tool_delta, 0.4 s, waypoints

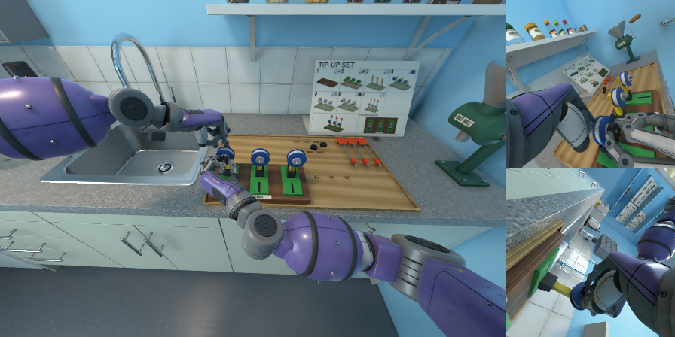R -80 302 340, 6 -2 100, -99 -11 5, 20, tips 16 28 124, 23 63 125, 7 64 124, -10 40 59. L -81 282 387, 33 93 14, -74 35 -58, 0, tips 21 -44 80, 17 -51 125, 6 -44 74, -10 -40 66. Base. Head 2 44. Camera 425, 0 69 72, 100 0 0

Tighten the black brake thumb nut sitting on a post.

R503499501499500588485t501507499i499496499m500498499r500501498 L500503507498500500500t500500500i500497500m500500501r500500500 B500500500 E499500
